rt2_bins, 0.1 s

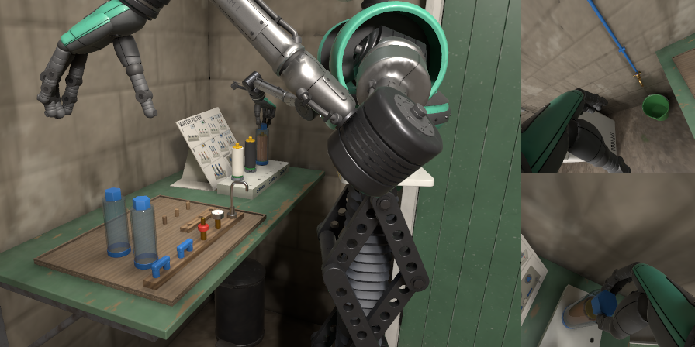R 298 -781 217, 1 -1 -100, -48 -88 0, 32, tips 13 23 124, 25 70 125, 6 72 125, -9 40 59, -21 40 53. L 418 426 462, 0 0 -100, -100 0 0, 96, tips 15 12 123, 21 -106 124, 4 -106 125, -13 -107 122, -28 -104 102. Base. Camera 173 944 542, 7 -95 -30, -100 -8 1

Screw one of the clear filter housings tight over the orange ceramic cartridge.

0 128 128 128 128 128 128 163 128 128 128 128 129 128 129 129 128 128 128 128 128 128 128 128 128 128 128 128 128 0 128 128 128 128 128 128 128 128 128 128 128 128 128 128 128 128 128 128
